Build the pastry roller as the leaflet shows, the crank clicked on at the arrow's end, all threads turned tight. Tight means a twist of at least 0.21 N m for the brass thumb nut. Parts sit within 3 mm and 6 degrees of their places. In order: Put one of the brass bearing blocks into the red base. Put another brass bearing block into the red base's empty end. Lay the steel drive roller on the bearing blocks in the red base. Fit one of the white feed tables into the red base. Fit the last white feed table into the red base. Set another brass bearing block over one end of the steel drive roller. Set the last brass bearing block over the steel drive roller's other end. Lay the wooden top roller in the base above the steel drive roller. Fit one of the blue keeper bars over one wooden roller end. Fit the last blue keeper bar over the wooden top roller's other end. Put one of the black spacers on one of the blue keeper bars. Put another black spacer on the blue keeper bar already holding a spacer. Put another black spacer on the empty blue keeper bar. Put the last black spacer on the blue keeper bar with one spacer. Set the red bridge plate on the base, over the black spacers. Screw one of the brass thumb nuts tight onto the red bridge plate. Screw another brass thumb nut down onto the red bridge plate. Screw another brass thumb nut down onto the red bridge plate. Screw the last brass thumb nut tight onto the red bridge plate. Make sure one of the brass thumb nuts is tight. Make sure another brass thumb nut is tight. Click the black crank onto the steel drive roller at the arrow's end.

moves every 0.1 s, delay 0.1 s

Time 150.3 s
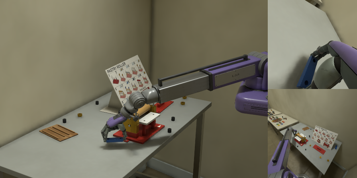C519 R482724713499599510401500489079t515498622i524592622m506593623r492529572l483530562e532673726

R515453520500514500500r500499496l501500497
R517455522500516500500t502521500r500499496
R518455524501517500500
R519456524501517500500r500500496l500501499
R519457525501518500500
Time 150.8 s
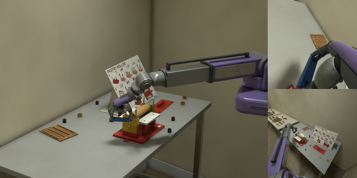C519 R490701724501599510401500515079t515498622i524592622m506593623r492528568l484530558e539653729

R519462526500519500500
R519467526500519499500
R518479524501517499500t503521500r500500497l501500500
R515495520501514500500
R511505514501509500500
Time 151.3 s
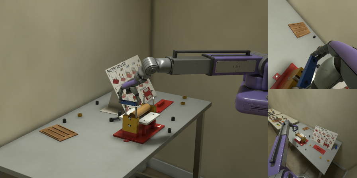C519 R499686736504599509411500545079t516498622i524592622m506593623r492528565l484531557e546638733

R506505507
R502501502500502499500
hold
R500498501500500500500
R501499501t500522500r500501498l500500501
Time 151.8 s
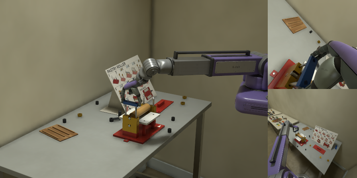C519 R501688738506599509414500551079t516498622i524592622m506593623r492528565l484531556e547639734

R500501502501500499500
R499503502502500499500
R499506502
R500512501
R500522501
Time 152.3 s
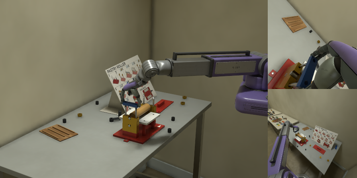C519 R501690739506599511414500551079t515498622i524592622m506593623r492529564l483531556e546641733

R500531500
R501530500
R501529500500500499500i499483502m500493500
R500515501
hold
